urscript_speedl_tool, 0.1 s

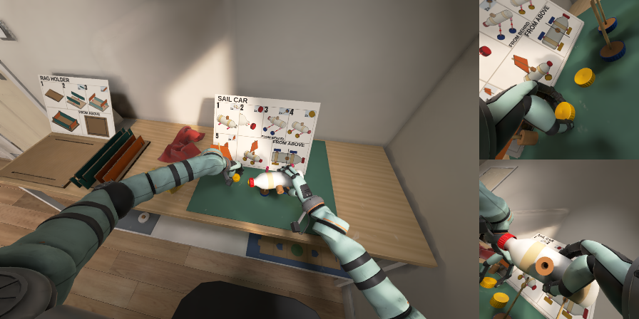R 134 505 359, -48 55 68, -5 -79 61, 46, tips 12 11 104, 20 70 106, 4 69 106. L -30 624 459, 0 100 0, -65 0 -76, 29, tips 12 -17 104, 21 -58 105, 5 -59 105. Base. Head 11 42. Camera 642, -2 74 67, 100 2 0

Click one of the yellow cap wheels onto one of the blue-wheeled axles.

speedl(in_tool([0.000, 0.000, 0.000, 0.00, 0.00, 0.00]), a=5) # right
rq_move(156) # right
set_thumb([0.000, 0.000, 0.000]) # right
set_index([0.000, 0.000, 0.000]) # right
set_middle([0.000, 0.000, 0.000]) # right
speedl(in_tool([0.001, -0.001, -0.040, 0.04, 0.08, 0.09]), a=5) # left
rq_move(211) # left
set_thumb([0.000, 0.000, 0.000]) # left
set_index([0.000, 0.000, 0.000]) # left
set_middle([0.000, 0.000, 0.000]) # left
set_base([0.000, 0.000, 0.00])
set_head([0.00, 0.00])
